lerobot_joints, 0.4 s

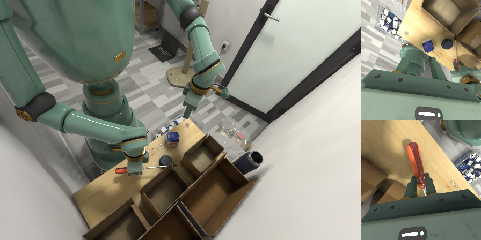R joints 5 10 -12 93 39 -109 13, 380 -255 798, 8 -10 -99, -56 82 -13, 21. L joints 60 3 -68 75 94 -121 104, 459 -12 975, -1 0 -100, 1 -100 0, 49. Torso joints 446. Base. Camera 504 -407 1461, -9 57 -82, 88 43 20
{"right_j1.pos": 5.3, "right_j2.pos": 10.2, "right_j3.pos": -12.4, "right_j4.pos": 92.6, "right_j5.pos": 38.6, "right_j6.pos": -108.9, "right_j7.pos": 13.1, "right_grip.pos": 19, "left_j1.pos": 59.7, "left_j2.pos": 3.2, "left_j3.pos": -68.1, "left_j4.pos": 74.6, "left_j5.pos": 94.4, "left_j6.pos": -120.8, "left_j7.pos": 104.1, "left_grip.pos": 44, "t1.pos": 445.8, "forward.pos": 0.0, "left.pos": 0.0, "turn_left.pos": 0.0}

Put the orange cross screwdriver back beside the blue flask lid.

{"right_j1.pos": 6.6, "right_j2.pos": 11.3, "right_j3.pos": -15.0, "right_j4.pos": 85.4, "right_j5.pos": 35.1, "right_j6.pos": -99.7, "right_j7.pos": 10.7, "right_grip.pos": 0, "left_j1.pos": 51.4, "left_j2.pos": -4.9, "left_j3.pos": -70.5, "left_j4.pos": 57.9, "left_j5.pos": 75.3, "left_j6.pos": -101.7, "left_j7.pos": 115.7, "left_grip.pos": 44, "t1.pos": 445.7, "forward.pos": 0.0, "left.pos": 0.0, "turn_left.pos": 0.0}
